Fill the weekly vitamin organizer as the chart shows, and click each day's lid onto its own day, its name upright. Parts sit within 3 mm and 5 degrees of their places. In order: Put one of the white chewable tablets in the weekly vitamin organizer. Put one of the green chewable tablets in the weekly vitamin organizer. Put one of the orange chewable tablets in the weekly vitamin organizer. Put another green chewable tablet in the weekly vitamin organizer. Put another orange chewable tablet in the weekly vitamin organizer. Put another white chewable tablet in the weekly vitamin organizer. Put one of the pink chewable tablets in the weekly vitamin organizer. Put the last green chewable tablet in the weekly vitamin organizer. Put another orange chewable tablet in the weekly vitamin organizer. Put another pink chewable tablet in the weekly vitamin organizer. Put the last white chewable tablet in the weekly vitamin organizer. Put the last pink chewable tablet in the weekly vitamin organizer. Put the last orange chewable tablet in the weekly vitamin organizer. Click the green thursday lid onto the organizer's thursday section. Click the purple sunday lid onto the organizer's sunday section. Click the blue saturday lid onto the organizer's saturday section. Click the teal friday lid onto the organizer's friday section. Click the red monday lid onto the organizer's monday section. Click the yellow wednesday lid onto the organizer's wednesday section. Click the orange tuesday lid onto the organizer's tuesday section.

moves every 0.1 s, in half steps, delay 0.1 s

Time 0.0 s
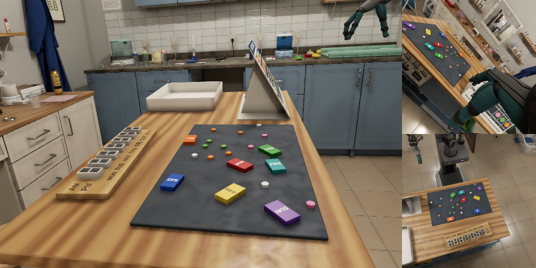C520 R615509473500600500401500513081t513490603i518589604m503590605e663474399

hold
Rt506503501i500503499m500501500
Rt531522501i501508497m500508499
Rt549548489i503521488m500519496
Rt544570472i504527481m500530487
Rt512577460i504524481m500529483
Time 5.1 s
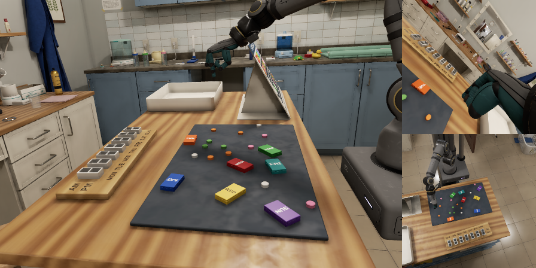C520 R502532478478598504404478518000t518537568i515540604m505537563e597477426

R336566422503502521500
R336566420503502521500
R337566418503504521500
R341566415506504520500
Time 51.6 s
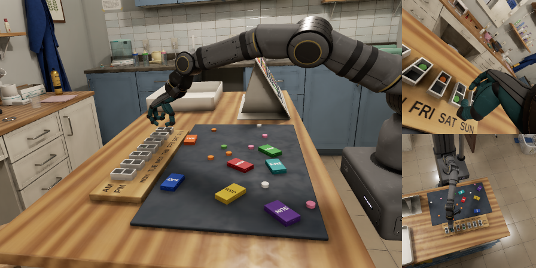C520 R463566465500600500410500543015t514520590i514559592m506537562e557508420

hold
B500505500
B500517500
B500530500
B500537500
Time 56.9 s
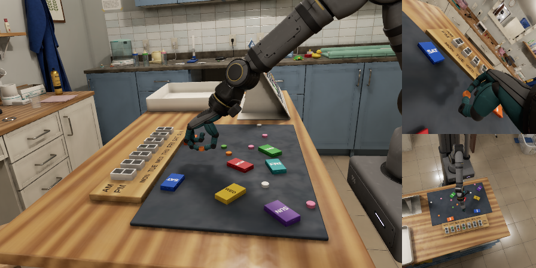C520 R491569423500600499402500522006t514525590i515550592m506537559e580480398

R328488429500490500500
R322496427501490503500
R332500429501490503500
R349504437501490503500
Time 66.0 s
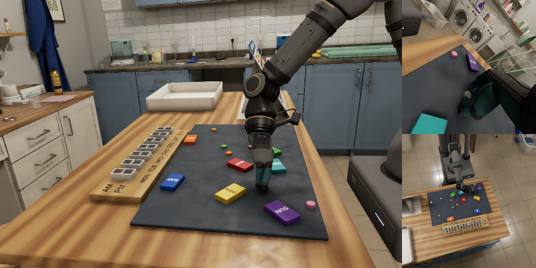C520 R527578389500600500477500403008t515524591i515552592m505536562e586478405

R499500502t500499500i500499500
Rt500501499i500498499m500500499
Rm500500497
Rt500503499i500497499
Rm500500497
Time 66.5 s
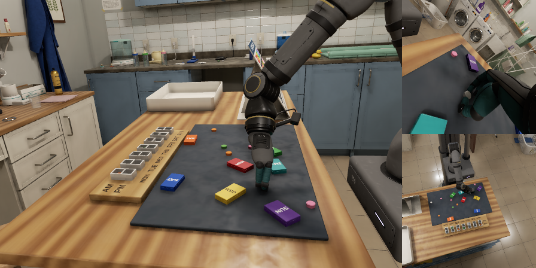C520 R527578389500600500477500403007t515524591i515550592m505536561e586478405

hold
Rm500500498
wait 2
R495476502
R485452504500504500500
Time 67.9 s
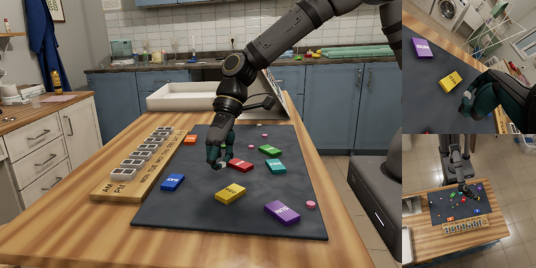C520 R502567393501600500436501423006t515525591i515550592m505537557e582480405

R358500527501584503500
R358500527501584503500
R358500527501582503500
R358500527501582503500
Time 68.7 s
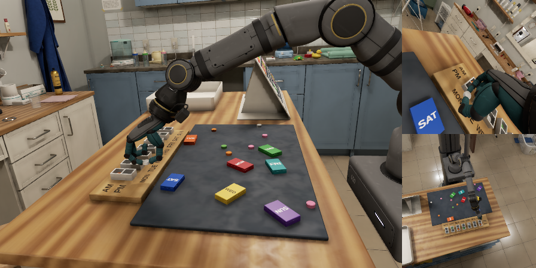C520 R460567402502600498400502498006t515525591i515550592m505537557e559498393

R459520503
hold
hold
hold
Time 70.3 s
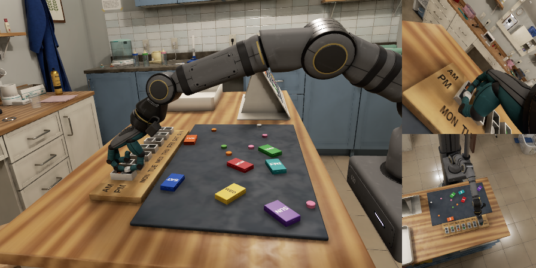C520 R451572403500600500401500513006t515525591i515550592m505537557e553509390

R502500501
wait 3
Rt500501500i500499500
Rt500499500i500501500
Rt500498500i500502500
Rt500497500i500502500
Rt500497500i500503500
Rt499495500i499507499m500500501
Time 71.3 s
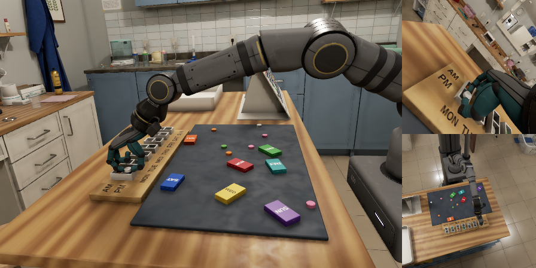C520 R451572403500600500401500513009t515523591i515551592m505537557e553509390

Rt500498500i499508500m500500503
Ri499506500m500500504
Rt500501500i500502500
Rm500500502
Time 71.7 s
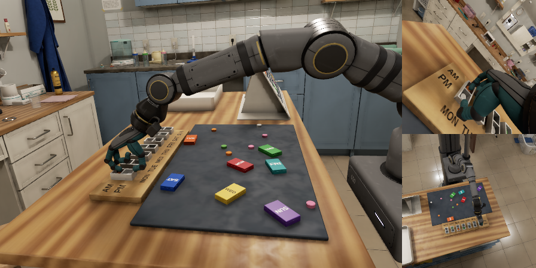C520 R451572403500600500401500513016t514519591i514559592m505536560e553509390

Ri500499500
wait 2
R510482507t499497500i499503500
R525468514500498500500
R562464533500490500500e545426508
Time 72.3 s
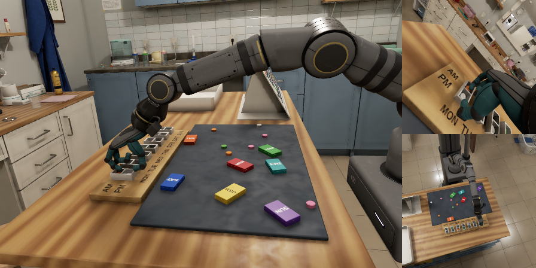C520 R451571403500600500401500513017t514519591i514560592m505536562e553508390

R601472553500480500500e569400527
R635484569500474500500e591388551
R656492577500468500500
R666496579501466498500
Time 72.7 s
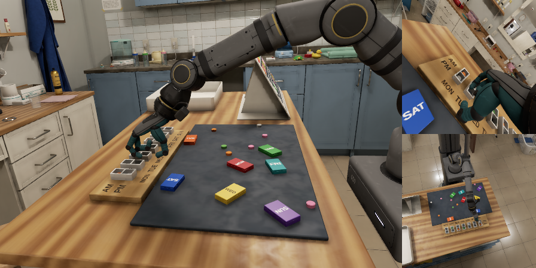C520 R466567411500600499400500504019t513517591i514561592m505536562e561496393

R668498580501464498500
R670498581501464498500
R669498582501464498500
R669498582500464500500
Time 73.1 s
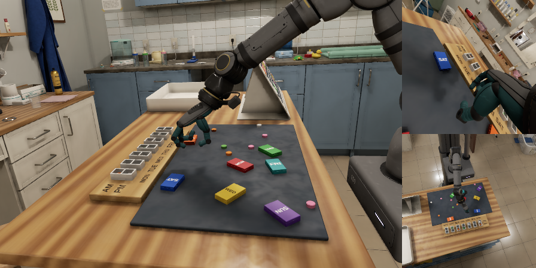C520 R491567423500600500401500486019t513517591i514562592m505536562e578483405

R665500581500466500500
R654510576498468499500
R636520567498472499500
R602532551498480499500
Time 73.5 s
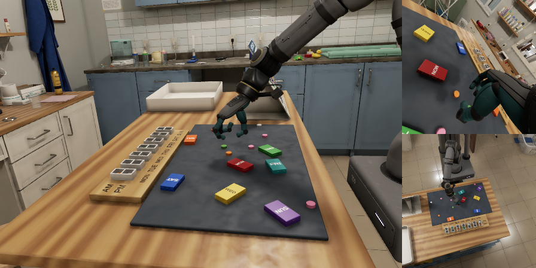C520 R516567435499600500405500469019t513517591i514562592m505536562e592477408

R568540534
R535532519501494498500
R516520509
hold
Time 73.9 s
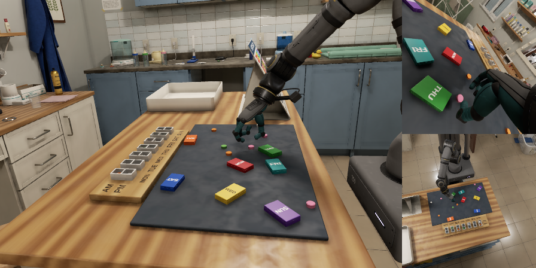C520 R527573440499600500407499462019t513517591i514562592m505536562e594477411

hold
hold
hold
R500500500
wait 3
R500512500t501503500i501497500
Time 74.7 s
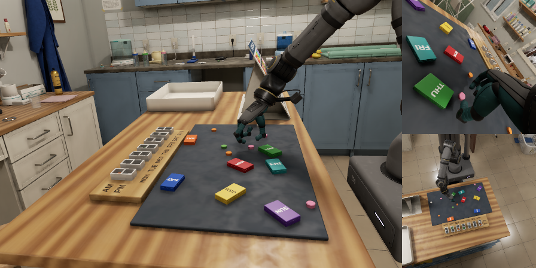C520 R527573441500600500408500462019t513517591i514562592m505536562e594477411

R500522500t501505500i501495500
R501528498i501495500
R500528500498500499500i500495500
Ri500495500
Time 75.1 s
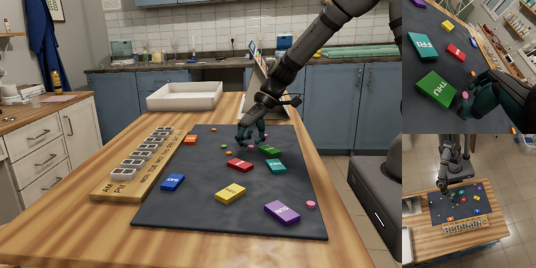C520 R527576440500600500408500462013t514521591i515557592m505536562e593478412

Rt500502500i500495500
Rt500502500i501495500
Rt500503500i501495500
Rt501503500i501495500m500500501
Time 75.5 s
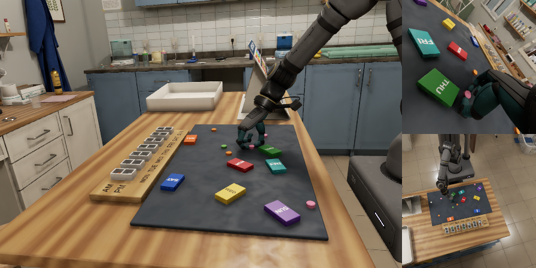C520 R527578440500600500408500462008t514524591i515552592m505536562e592479413

Rt500502500i500499500
Rt500501498i500498498m500500499
R500502500m500500498
Rt500502498i500496498m500500497
Rm500500497
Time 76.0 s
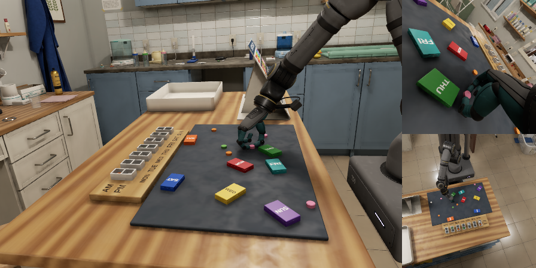C520 R527578440500600500408500462006t514525590i515550591m505536561e592479413

Rt500502500
hold
hold
R496476500
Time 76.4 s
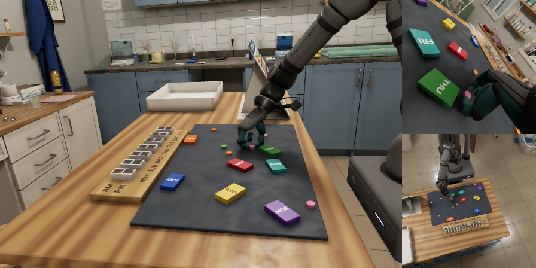C520 R527578440500600500408500462006t514525591i515550591m505536558e592479413

R486452496500502500500
R451436486500508500500
R411434474500518500500
R370452462500528500500
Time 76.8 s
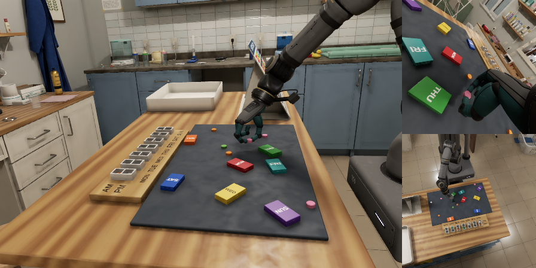C520 R524572439500600500407500463006t514525591i515550592m505536558e593477411

R341472453500536500500
R327488449501540503500
R320494446501542503500
R318498445501542503500e392552461
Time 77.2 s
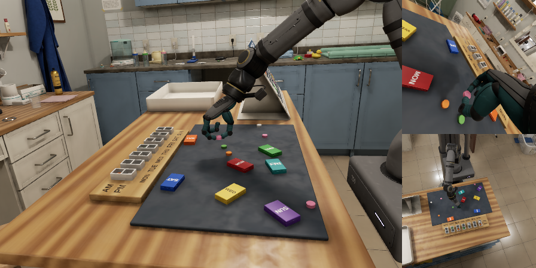C520 R501567433501600500402501481006t514525591i515549591m505536558e586479409

R317498444501544503500
R317500444501544503500
R318500445501542503500
R329500445503540503500
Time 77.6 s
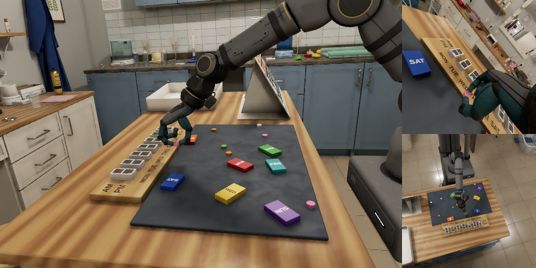C520 R470567424501600499400502506006t514525591i515549591m505536558e565493401

R347504449503534503500
R383514457503526503500
R420522468
R456522482
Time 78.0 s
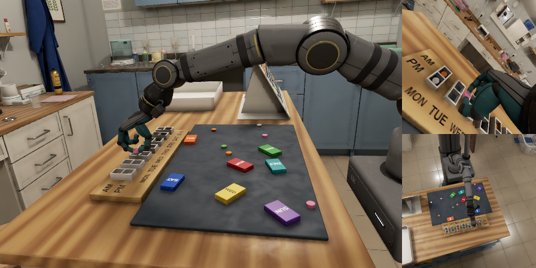C520 R451568418501600499402501521006t514525591i515549591m505536558e553508396

hold
hold
hold
hold
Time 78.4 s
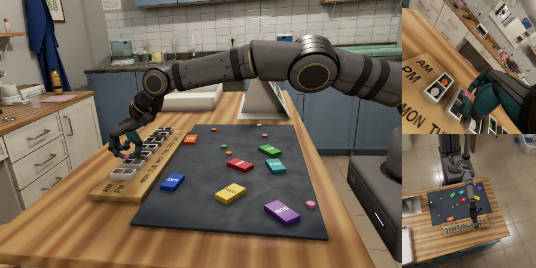C520 R447570417500600500403500523006t514525591i515549591m505536558e550516396

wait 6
R502498501
hold
hold
hold
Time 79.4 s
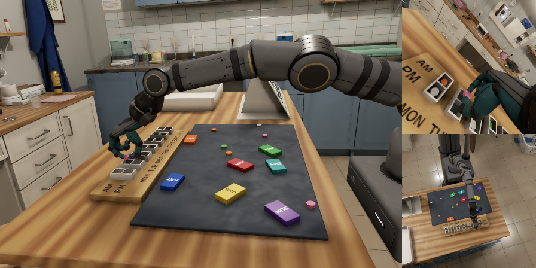C520 R447570417500600500403500523006t514525591i515549591m505536558e550516396

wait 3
R501504503
R499508502
R499512502
R500512500
hold
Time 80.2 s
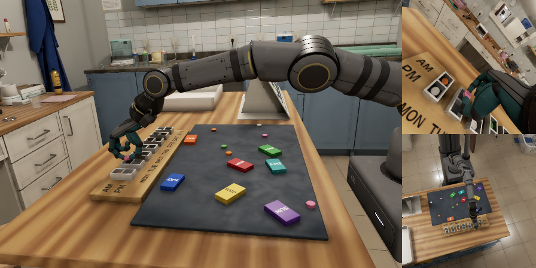C520 R447571417500600500403500523006t514525591i515549591m505536558e549517396

hold
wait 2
Ri500498499m500500499
Rt500501500i500499500
Rt500499500i500501500m500500501
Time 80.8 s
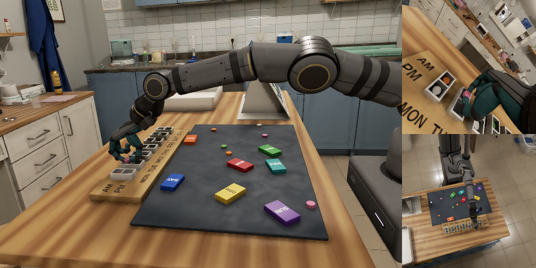C520 R447572417500600500403500523006t514525591i515550592m505536558e549517396

Rt500498500i500501500m500500501
Rt500497500i500502500
Rt500497500i500503500
Rt499495500i499508499
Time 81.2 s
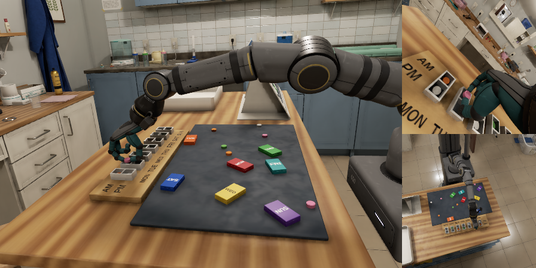C520 R447572417500600500403500523009t514523591i515551592m505536559e549517396

Rt500498500i499507500m500500502
Rm500500503
hold
hold
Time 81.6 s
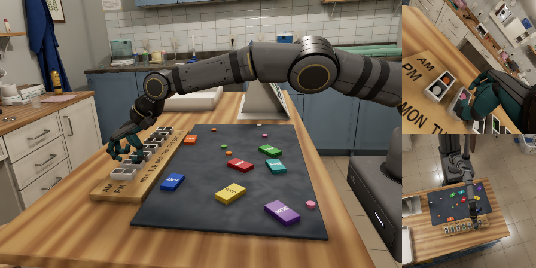C520 R447572417500600500403500523015t514520591i514558592m505536561e549517396

Rm500500501
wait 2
R510482507500502500500t499497500i499503500
R523468513
R557462529500506500500
R596470544500510500500i500501500
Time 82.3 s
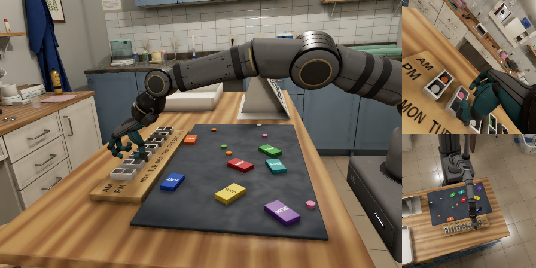C520 R449570418500600500403500524019t514518591i514561592m505536562e550514396

R632484557500514500500
R653492564501516498500
R665498567501516498500
R668500571499516497500
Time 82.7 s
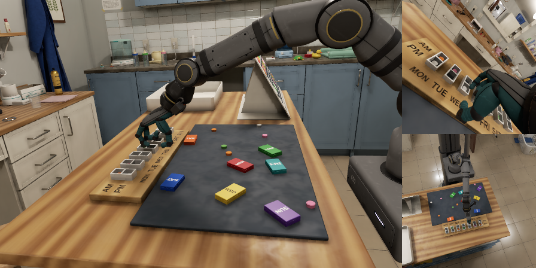C520 R467567426499600500405499530019t513517591i514561592m505536562e561496394

R670502572499516497500
R665502572499516497500
R654510567501516498500
R634520558501514498500
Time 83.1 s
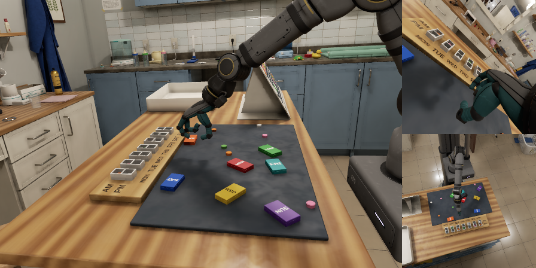C520 R493567437499600500408499538019t513517591i514561592m505536562e577483397

R599534543
R565540530499506497500
R534534518
R516520509
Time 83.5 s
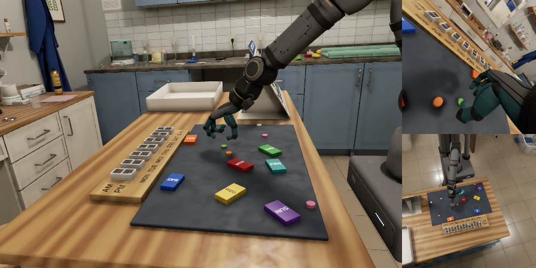C520 R508572443499600500410500543019t513517591i514561592m505536562e586478401

hold
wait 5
R498500499
hold
hold
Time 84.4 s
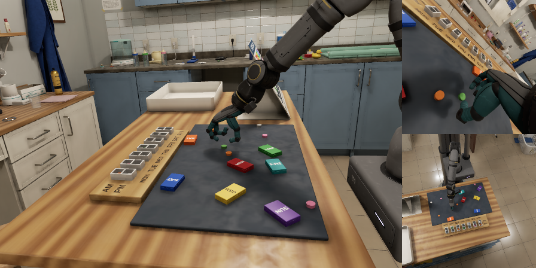C520 R509573444500600500410500543019t513517591i514561592m505536562e586478402

hold
R499500502
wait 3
R499512502t501505500i501495500
R499522502
R501528503i501495500
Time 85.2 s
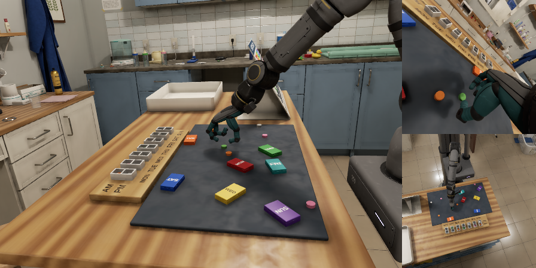C520 R509574444500600500410500543017t514519591i514559592m505536562e586478403

R499526502t500503500i500495500
R500518500i500495500
Rt500502500i500495500
Rt501502500i501495500
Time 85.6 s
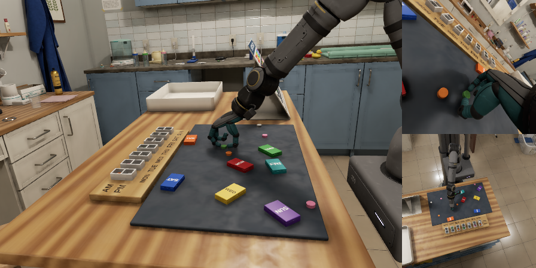C520 R509578444500600500410500543009t514523591i515553592m505536562e584479405

Rt501503500i501495500
Rt500503500i500495500
Rt500500499i500499499
Rt499501498i500498498m500500498
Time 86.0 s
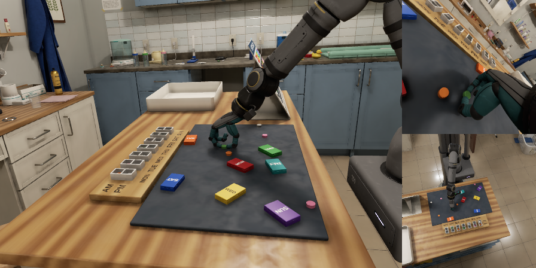C520 R509578444500600500410500543006t515525591i515550592m505536562e584479405

Rt500501498
Rt500503499i500497499m500500497
hold
Rm500500498
hold
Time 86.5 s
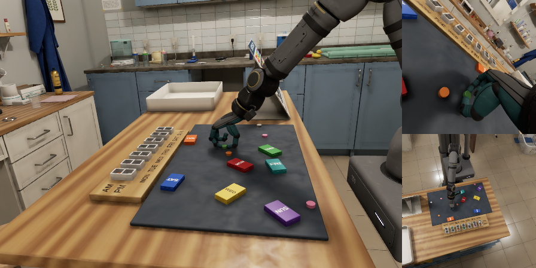C520 R509578444500600500410500543006t514525590i515550592m505536559e584479405

Rm500501499
hold
R499496502
R497478501
R491458496
R463440481500494500500
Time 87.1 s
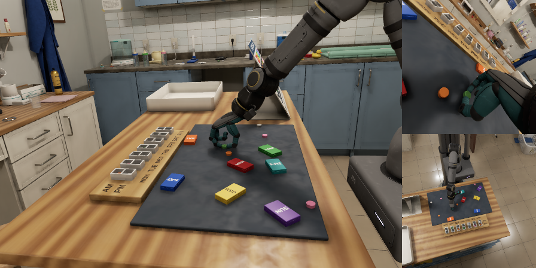C520 R509577444500600500410500543006t514525591i515550592m505537558e584479405

R429436463500490500500e480506453
R393450446500482500500
R368470433502478501500
R352486425502476501500
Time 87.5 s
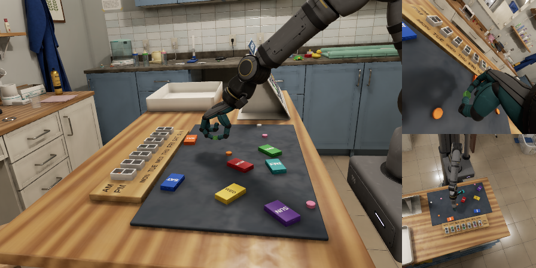C520 R501569440500600499408500539006t514525591i515550592m505537558e582480399

R347494421502474501500
R344498419500474500500
R347500421500474500500
R358504426499476502500
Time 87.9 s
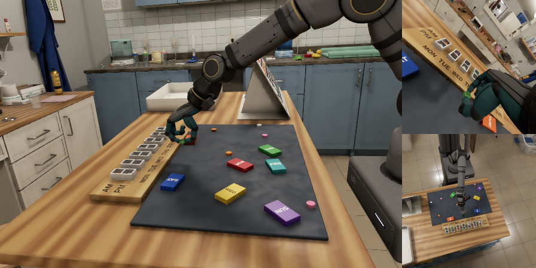C520 R475567427501600500403501525006t514525591i515550592m505537558e566491395

R374508433499478502500
R404516449
R436522466499490502500
R465520481
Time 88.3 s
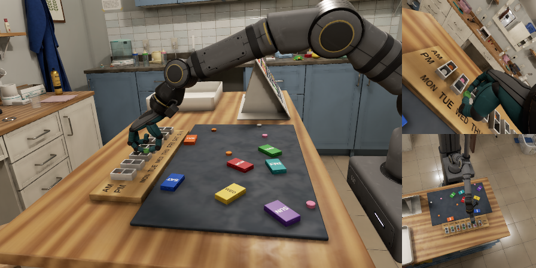C520 R458568418501600501401501515006t514525591i515550592m505537558e557502395

hold
hold
hold
R499500502499500502500
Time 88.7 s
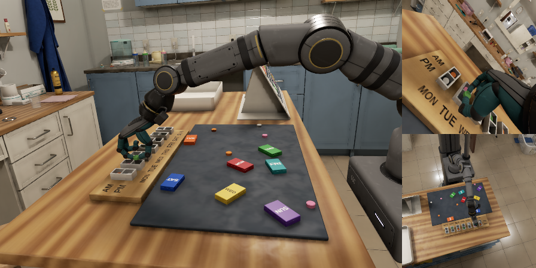C520 R453570415501600500401501513006t514525591i515550592m505537558e554507395

hold
hold
hold
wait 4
R502498501
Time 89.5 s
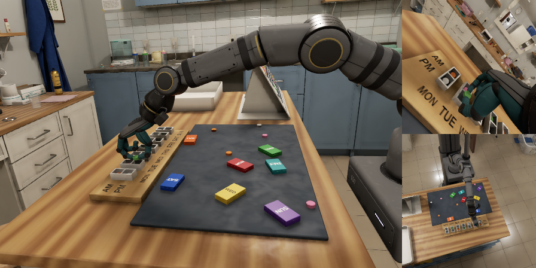C520 R453570415500600500401500513006t514525591i515550592m505537558e554507395

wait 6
R501504503
R501508503
R501512503
R500510500
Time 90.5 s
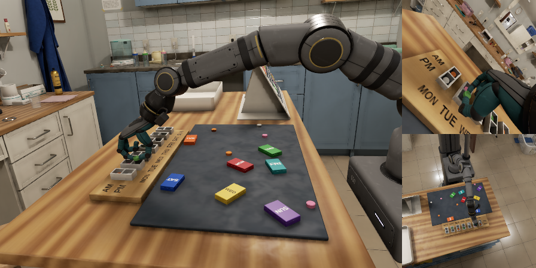C520 R453571415500600500401500513006t514525591i515550592m505537558e554507395

hold
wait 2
R501500503
hold
hold
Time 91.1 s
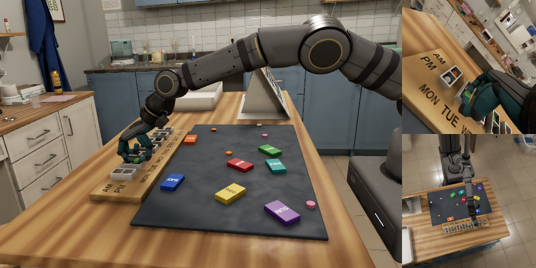C520 R453572415500600500401500513006t514525591i515550592m505537558e554507395

Rt501501500
Rt500501500i500499500
Rt500499500i500501500
Ri500502500
Rt500498500i500502500
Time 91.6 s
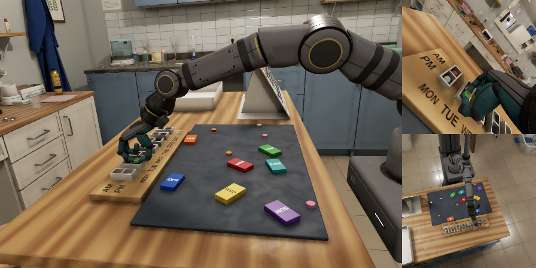C520 R453572415500600500401500513007t515524591i515550592m505537558e554507395

Rt500497500i500503500
Rt499494501i499507500m500500501
Rt499496500i498508500m500500502
Rt500499499i499508499m500500503
